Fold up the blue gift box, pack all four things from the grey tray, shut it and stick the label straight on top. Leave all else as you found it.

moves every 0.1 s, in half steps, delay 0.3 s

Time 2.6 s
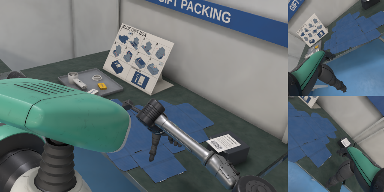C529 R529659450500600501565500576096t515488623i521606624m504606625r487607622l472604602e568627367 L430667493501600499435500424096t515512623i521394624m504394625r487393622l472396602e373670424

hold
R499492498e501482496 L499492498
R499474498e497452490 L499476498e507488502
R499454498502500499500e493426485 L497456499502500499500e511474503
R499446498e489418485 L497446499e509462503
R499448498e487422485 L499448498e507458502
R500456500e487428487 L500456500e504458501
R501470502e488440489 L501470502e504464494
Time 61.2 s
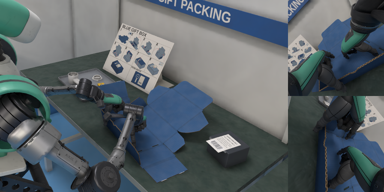C529 R506699517513599501500499600070t515488622i515602625m506543574r490540566l479539559e482660412 L487686531517598510416519449072t516513623i515394623m506456574r490460566l479461559e384668551

L498528501485498526500t501495501
Ri503490503 L500528500486498523500t500493502
L501528502490500516500t499494502
L501526502495500510500t500494502
L501528504
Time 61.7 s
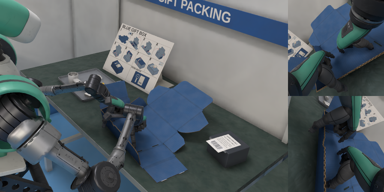C529 R506699517513599501500499600070t515488622i515602625m506543574r490540566l479539559e482660412 L485691530495600497415494448071t519511622i515394623m506456574r490460566l479461559e390668549

L501534504
L501540504t500493501
Ri503491502 L504530505t500497500
Lt500500499
Lt500503499
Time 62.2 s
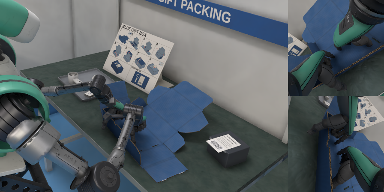C529 R506699517513599501500499600069t515488622i515601625m506543574r490540566l479539559e482660412 L485696529487599491415484449068t518508624i515394623m506456574r490460566l479461559e392668548

hold
hold
R501482496497500503500 Li501498499
R501438497i503490502 Li502497499
R505398503497502503500t500499501i501498501 L499524504
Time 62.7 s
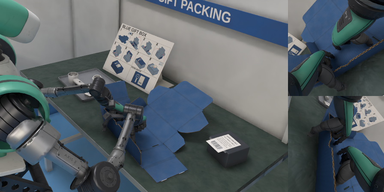C529 R506699517513599501500499600069t515489622i515601625m506543574r490540566l479539559e482660412 L485697529489599492415486449067t518508623i514396624m506456574r490460566l479461559e391668548

R504392499494502506500t497497501i498510498 Li502497499
R502402480494502508500t497497500i497512497 Lt499500500i502499500
R502418455494502508500i498509497 Li501501500
R501452426492502507500 Li501503501
R498482404492502507500 Lt498499500i501504501
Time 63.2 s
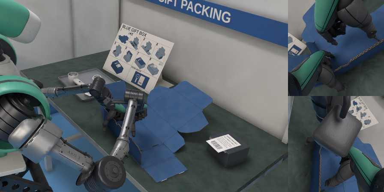C529 R506681516510599498501502600065t517489623i518597627m506543574r490540566l479539559e486655414 L485697529489599492415486449068t518509623i515395624m506456574r490460566l479461559e391669548

R497498394492502509500 Li501505502
R499502391492502509500 Li501507502
R499504391492502509500 Li502508503
R497504394492502509500 Li502509503
R497508394492502509500 Lt499500500i502510503
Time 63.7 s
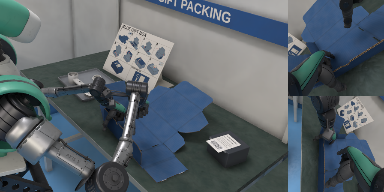C529 R505669495505600492503507600070t515488623i516603625m506543574r490540566l479539559e488650399 L485697530489599492415486449067t517508623i515397624m506456574r490460566l479461559e391668548

R499518399492502509500 Li501510502
R505550425492502507500 Li501510502
R512576458492502507500
R527570493494502506500 Lt499499500
R540544519
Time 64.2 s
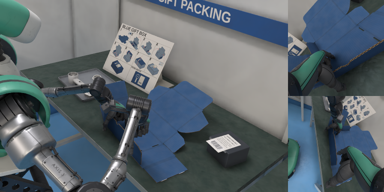C529 R504670470499599487504513599070t515488623i516603625m506543574r490540566l479539559e480643374 L486697530489599492415487449066t517508623i515398625m506456574r490460566l479461559e391668548

R548518537
R549504547500498500500 Lt499500500i501509502
R541498556500496500500
R527498563500494500500i499505498
R507498567500492500500i499507498
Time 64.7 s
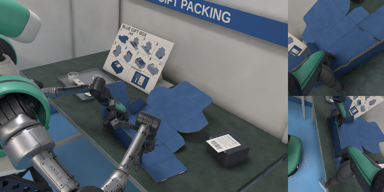C529 R509684464494598483505517598070t515488623i516603625m506543574r490540566l479539559e480646376 L486696530490599492415487449065t516508622i515400625m506456574r490460566l479461559e391668548

R490498566499490498500i499507497
R473500559499488498500i500507497
R459502549502486499500i500506498
R450504533502486499500
R447504519500488500500
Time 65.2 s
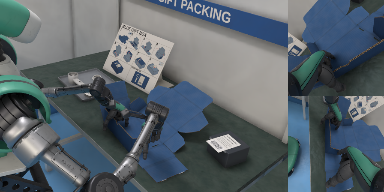C529 R515683481495598482498518598070t515488623i515604624m506543574r490540566l479539559e486651393 L486696530490599493415487449065t516508622i515400625m506456574r490460566l479461559e391668548

R467504509501492502500i501500500
hold
R501502502i501499501
Ri501499501
Ri501498501
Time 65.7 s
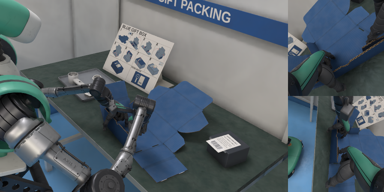C529 R504684488497598482488517598073t515488623i514609622m506543574r490540566l479539559e485653397 L486697530490599492415487449065t516508622i515400625m506456574r490460566l479461559e391668548

Ri501497501 Lt500499500
R503502501
R503504503i501497501
hold
hold
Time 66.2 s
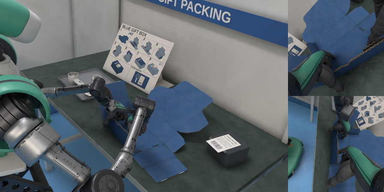C529 R503684488497598483488517598072t515488623i515608623m506543574r490540566l479539559e485653397 L486697530490599492415487449065t516508622i515400625m506456574r490460566l479461559e391668548

Ri500499500
hold
R506502500t499507501i499491502 Lt500501500
R530500496t500513501i500486502
R553494494t500515500i500483496
R547464495509496495500t500513495i500487492
